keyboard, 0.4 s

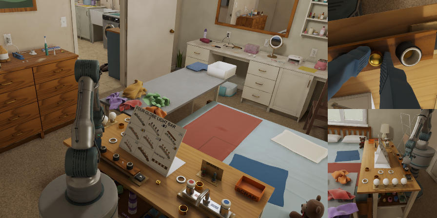R -351 1003 1374, -5 99 10, -44 -11 89, 23. Base. Camera 1863, 3 46 89, 100 -7 0

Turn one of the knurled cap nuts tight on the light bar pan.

> d9 e44 x10
